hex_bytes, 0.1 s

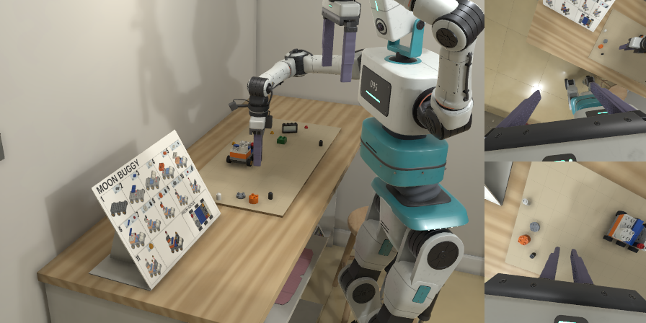R 53 825 1795, -1 100 1, 13 -1 99, 28. L 229 393 1387, 0 100 0, -19 0 98, 128. Base. Camera 923, 0 42 91, 100 0 0

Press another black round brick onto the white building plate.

76C6C0842800800800C70800800800800800800000800800800
